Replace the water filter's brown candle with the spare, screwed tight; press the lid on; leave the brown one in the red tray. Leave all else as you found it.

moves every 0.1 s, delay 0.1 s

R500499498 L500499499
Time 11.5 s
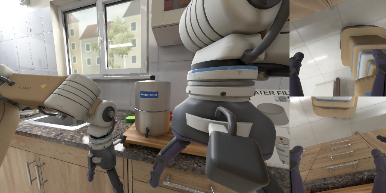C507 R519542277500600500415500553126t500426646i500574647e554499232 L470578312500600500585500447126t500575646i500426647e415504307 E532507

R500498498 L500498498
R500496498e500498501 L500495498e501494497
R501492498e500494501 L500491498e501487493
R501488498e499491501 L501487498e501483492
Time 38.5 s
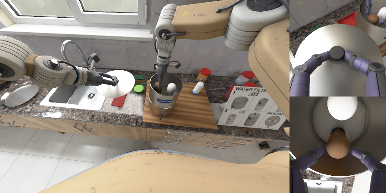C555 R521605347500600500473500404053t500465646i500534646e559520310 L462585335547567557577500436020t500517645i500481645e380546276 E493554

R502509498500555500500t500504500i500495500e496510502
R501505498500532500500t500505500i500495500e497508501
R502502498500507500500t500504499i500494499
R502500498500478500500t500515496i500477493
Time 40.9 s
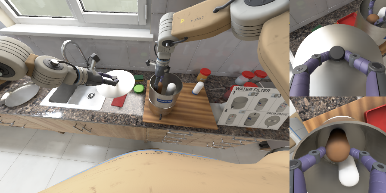C555 R521607347500600499548501588042t500470645i500529646e555512307 L462585335547567557577500436020t500517645i500481645e380546277 E493554

hold
hold
R501499498
hold
R501499499500500500500
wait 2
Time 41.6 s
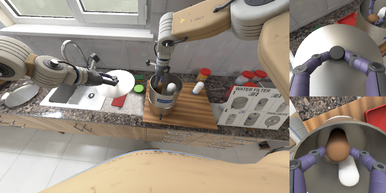C555 R521607347500600499548501588042t500470645i500529646e555512307 L462585335547567557577500436020t500517645i500481645e380546276 E493554

hold
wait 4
R501500498500501500500t500510498i500485496
R500500499501505500500t500501500i500498500
R500496499501524500500t500498500i500502500
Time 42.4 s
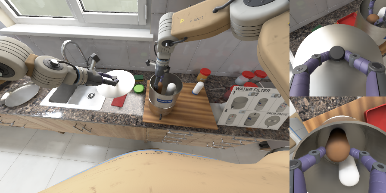C555 R521607347500600499550500587042t500470646i500529646e555512307 L462585335547567557577500436020t500517645i500481645e380546277 E493554

R500492498500544500500t500496500i500504500
R501491498500555500500
R502492498500557500500i500503500
R502495497500558500500i500502500
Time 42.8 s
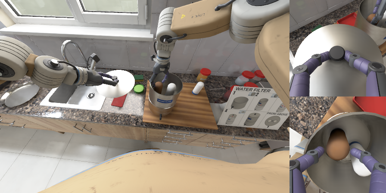C555 R521604347500600500596500530050t500466646i500533646e557514308 L462585335547567557577500436020t500517645i500481645e380546276 E493554

R502498498500558500500t500499500i500502500
R502499498500559500500
R502499498500558500500e499508502
R501499498500557500500i500501501e498503500
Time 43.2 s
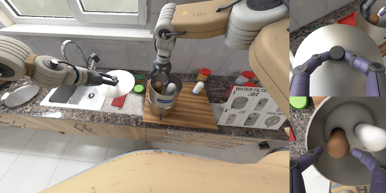C555 R521604347500600500584500446053t500465646i500534646e558518309 L462585335547567557577500436020t500517645i500481645e380546276 E493554

R501498498500558500500
R501499497500557500500e497502500
R502500497500558500500e497501500
R502502498500557500500e496502500
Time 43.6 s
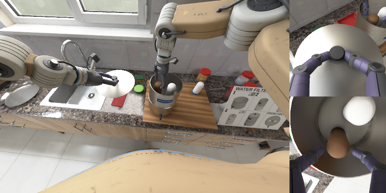C555 R521604347500600500516500401054t500465646i500535647e559519310 L462585335547567557577500436020t500517645i500481645e380546276 E493554

R502505498500559500500i500499499
R501507498500558500500t500505500i500491499e496507501
R502509498500554500500t500504501i500495500e495506501
R501505498500533500500t500504500i500496500e496503500
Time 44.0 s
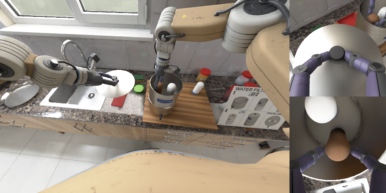C555 R521608347500600500436500423046t500468646i500531646e558521310 L462585335547567557577500436020t500517645i500481645e380546276 E493554

R501501498500507500500t500505499i500492499
R502500498500478500500t500517495i500474492
R502499498500456500500t500528490i500460483
R502499498500445500500i500460482
